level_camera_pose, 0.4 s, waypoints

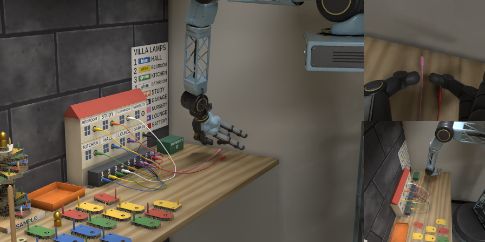R 143 656 2344, 34 76 55, 91 -11 -41, 17, tips 0 -21 158, 30 125 156, 0 19 161, -30 125 157. Base. Camera 709, 0 23 97, 100 0 0
R536664836534576555591489459017t500500500i500500500m500500500r500500500 B500500500

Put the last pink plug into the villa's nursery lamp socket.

R540675845531576557593489464017
